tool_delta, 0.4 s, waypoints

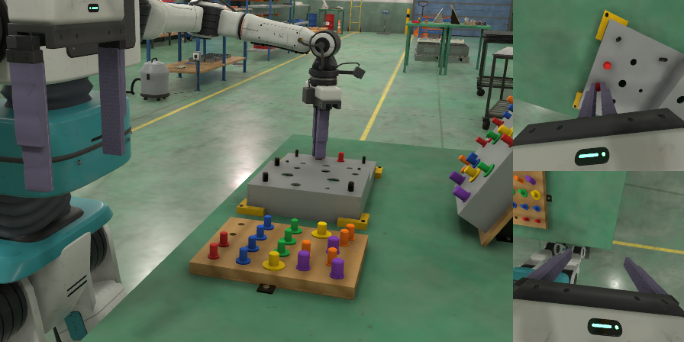R -177 169 585, 0 100 0, -27 0 -96, 128. L 163 365 1381, 0 100 1, 24 0 -97, 11. Base. Camera 413, 1 29 96, 100 -3 0

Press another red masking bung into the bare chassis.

R501499499500500500500 L500500500500499500512 B500500500
